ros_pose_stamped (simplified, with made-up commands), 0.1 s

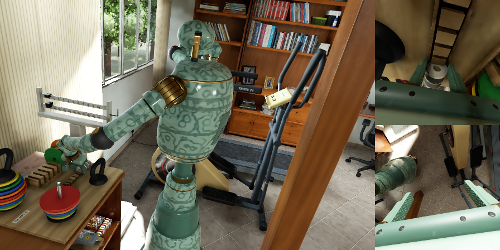R 84 -598 465, 0 0 -100, 0 -100 0, 110. L 487 259 42, 5 -34 -94, 99 15 0, 43. Base. Camera -352 1074 853, 29 -87 -41, -92 -37 12
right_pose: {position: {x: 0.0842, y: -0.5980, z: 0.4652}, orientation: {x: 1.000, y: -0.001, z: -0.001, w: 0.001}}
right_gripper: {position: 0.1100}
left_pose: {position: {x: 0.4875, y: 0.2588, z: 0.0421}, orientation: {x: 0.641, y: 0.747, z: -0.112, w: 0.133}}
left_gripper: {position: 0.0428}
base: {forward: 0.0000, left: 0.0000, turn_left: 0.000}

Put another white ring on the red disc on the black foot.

right_pose: {position: {x: 0.0843, y: -0.5980, z: 0.4652}, orientation: {x: 1.000, y: -0.001, z: -0.001, w: 0.001}}
left_pose: {position: {x: 0.4876, y: 0.2587, z: 0.0459}, orientation: {x: 0.641, y: 0.747, z: -0.111, w: 0.133}}
left_gripper: {position: 0.0328}
base: {forward: 0.0000, left: -0.0003, turn_left: 0.000}
